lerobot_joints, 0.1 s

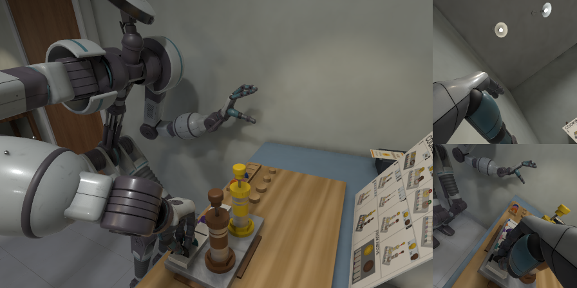R joints 125 77 -115 108 128 -58 -81, 559 -354 86, -1 6 -100, -6 100 6, 1, tips 22 46 153, 34 68 154, 10 67 155. L joints -9 13 17 141 12 21 5, 477 313 249, 100 -1 -2, -2 9 -100, 119, tips 21 14 152, 30 -130 154, 6 -130 154. Torso joints 421. Base. Camera 876 -690 543, -47 79 -40, 87 49 -5
{"right_j1.pos": 125.0, "right_j2.pos": 77.1, "right_j3.pos": -115.2, "right_j4.pos": 108.3, "right_j5.pos": 128.1, "right_j6.pos": -58.2, "right_j7.pos": -80.6, "right_grip.pos": 1, "right_thumb_x.pos": 21.5, "right_thumb_y.pos": 46.2, "right_thumb_z.pos": 152.5, "right_index_x.pos": 33.7, "right_index_y.pos": 68.1, "right_index_z.pos": 154.3, "right_middle_x.pos": 9.5, "right_middle_y.pos": 67.3, "right_middle_z.pos": 154.9, "left_j1.pos": -9.2, "left_j2.pos": 13.3, "left_j3.pos": 17.2, "left_j4.pos": 141.1, "left_j5.pos": 12.1, "left_j6.pos": 20.8, "left_j7.pos": 5.2, "left_grip.pos": 100, "left_thumb_x.pos": 21.4, "left_thumb_y.pos": 13.6, "left_thumb_z.pos": 151.9, "left_index_x.pos": 29.9, "left_index_y.pos": -129.7, "left_index_z.pos": 153.6, "left_middle_x.pos": 5.8, "left_middle_y.pos": -130.2, "left_middle_z.pos": 154.5, "t1.pos": 421.1, "forward.pos": 0.0, "left.pos": 0.0, "turn_left.pos": 0.0}

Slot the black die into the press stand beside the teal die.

{"right_j1.pos": 124.9, "right_j2.pos": 77.1, "right_j3.pos": -115.2, "right_j4.pos": 108.2, "right_j5.pos": 128.1, "right_j6.pos": -58.2, "right_j7.pos": -80.7, "right_grip.pos": 5, "right_thumb_x.pos": 21.5, "right_thumb_y.pos": 43.2, "right_thumb_z.pos": 152.5, "right_index_x.pos": 33.7, "right_index_y.pos": 71.1, "right_index_z.pos": 154.3, "right_middle_x.pos": 9.5, "right_middle_y.pos": 70.3, "right_middle_z.pos": 154.9, "left_j1.pos": -9.1, "left_j2.pos": 13.3, "left_j3.pos": 17.1, "left_j4.pos": 141.1, "left_j5.pos": 12.1, "left_j6.pos": 20.8, "left_j7.pos": 5.2, "left_grip.pos": 100, "left_thumb_x.pos": 21.4, "left_thumb_y.pos": 13.5, "left_thumb_z.pos": 151.9, "left_index_x.pos": 29.9, "left_index_y.pos": -129.6, "left_index_z.pos": 153.6, "left_middle_x.pos": 5.8, "left_middle_y.pos": -130.1, "left_middle_z.pos": 154.5, "t1.pos": 421.1, "forward.pos": 0.0, "left.pos": 0.0, "turn_left.pos": 0.0}
